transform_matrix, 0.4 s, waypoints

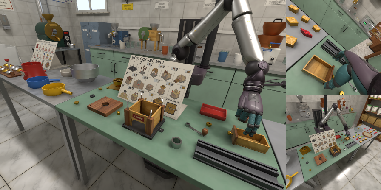R 382 404 87, 0 0 -100, 100 7 0, 86, tips 15 -4 124, 24 97 125, 6 97 126, -10 40 66, -22 39 60. Base. Camera 970 242 419, -78 -44 -45, -51 86 4
matrix: -0.070 0.998 -0.003 0.382 0.998 0.070 -0.001 0.404 0.000 -0.003 -1.000 0.087; gripper: 0.086; thumb: 0.015 -0.004 0.124; index: 0.024 0.097 0.125; middle: 0.006 0.097 0.126; ring: -0.010 0.040 0.066; little: -0.022 0.039 0.060
base: 0.000 0.000 0.000

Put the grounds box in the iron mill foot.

matrix: -0.079 0.997 -0.004 0.381 0.997 0.079 -0.002 0.402 -0.001 -0.004 -1.000 0.027; thumb: 0.015 -0.003 0.124; middle: 0.006 0.097 0.125
